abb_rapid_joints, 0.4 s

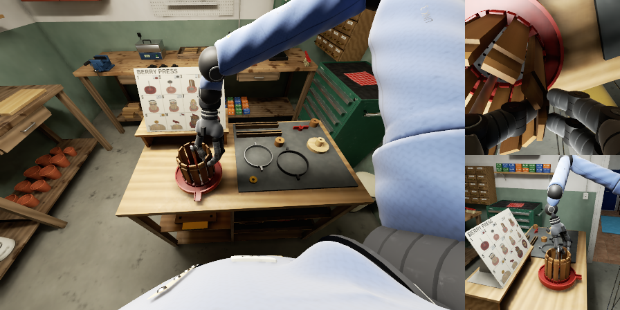R joints 115 24 -118 119 -52 31 -49, 548 9 1029, -35 16 -92, -55 -83 6, 7, tips 0 -15 176, 15 14 178, -15 14 178. Torso joints 729. Base. Head -10 50. Camera 133 -18 1540, 63 -11 -77, -18 -98 0
MoveAbsJ [115.2,24.1,-118.5,119.2,-52.2,31.3,-49.5], vmax, fine, tool0;
g_MoveTo 6.8;
Set_thumb [0.0,-15.3,176.2];
Set_index [15.2,14.1,178.0];
Set_middle [-15.2,14.1,178.0];
Set_torso [728.9];
Set_base [0.0,0.0,0.0];
Set_head [-10.4,49.8];

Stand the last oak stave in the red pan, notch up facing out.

MoveAbsJ [114.3,24.0,-118.8,119.0,-52.0,30.4,-49.7], vmax, fine, tool0;
g_MoveTo 0.0;
Set_thumb [0.0,-4.4,171.6];
Set_index [15.2,4.2,174.1];
Set_middle [-15.2,5.7,174.8];
Set_base [-0.1,0.0,0.0];
